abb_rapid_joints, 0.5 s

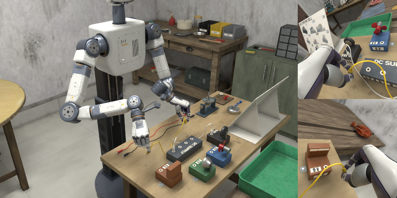R joints 15 36 -37 116 -9 -87 86, 532 -256 138, 29 2 -96, 72 -66 21, 1, tips 14 35 124, 16 57 126, 7 45 63, -10 43 56, -22 41 51. L joints 17 8 -51 109 -32 -104 85, 487 64 137, 27 0 -96, -72 -67 -20, 0, tips 14 -36 124, 16 -58 126, 7 -45 63, -10 -43 56, -22 -42 51. Torso joints 832. Base. Camera 1298 -981 937, -64 62 -46, 70 72 -2
T_ROB_R: MoveAbsJ [15.0,36.2,-36.8,115.7,-9.3,-87.0,86.2], vmax, fine, tool0;
T_ROB_R: g_MoveTo 1.0;
T_ROB_R: Set_thumb [13.9,35.0,124.4];
T_ROB_R: Set_index [15.9,57.0,125.7];
T_ROB_R: Set_middle [6.9,45.1,62.5];
T_ROB_R: Set_ring [-9.9,43.2,55.7];
T_ROB_R: Set_little [-21.7,41.4,50.8];
T_ROB_L: MoveAbsJ [17.1,7.5,-51.1,109.3,-32.1,-104.4,84.9], vmax, fine, tool0;
T_ROB_L: g_MoveTo 0.0;
T_ROB_L: Set_thumb [14.5,-36.5,124.4];
T_ROB_L: Set_index [16.2,-58.2,126.1];
T_ROB_L: Set_middle [6.6,-44.8,62.7];
T_ROB_L: Set_ring [-10.3,-42.9,55.9];
T_ROB_L: Set_little [-22.1,-42.1,50.6];
Set_torso [832.3];
Set_base [0.0,0.0,0.0];

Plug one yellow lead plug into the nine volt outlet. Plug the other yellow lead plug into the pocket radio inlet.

T_ROB_R: MoveAbsJ [9.3,31.4,-27.7,108.0,-9.8,-70.8,105.1], vmax, fine, tool0;
T_ROB_R: g_MoveTo 0.0;
T_ROB_R: Set_thumb [15.9,48.0,120.4];
T_ROB_R: Set_index [18.9,44.0,120.7];
T_ROB_R: Set_middle [6.8,45.0,62.4];
T_ROB_R: Set_ring [-10.0,43.5,55.5];
T_ROB_R: Set_little [-20.9,40.5,51.6];
T_ROB_L: MoveAbsJ [15.2,-1.7,-51.4,96.8,-37.1,-91.4,113.6], vmax, fine, tool0;
T_ROB_L: Set_thumb [16.1,-52.2,118.2];
T_ROB_L: Set_index [17.8,-43.0,119.8];
T_ROB_L: Set_middle [6.5,-44.8,62.6];
T_ROB_L: Set_ring [-10.6,-42.5,55.8];
T_ROB_L: Set_little [-21.4,-41.2,51.3];
Set_base [0.0,-0.1,0.0];
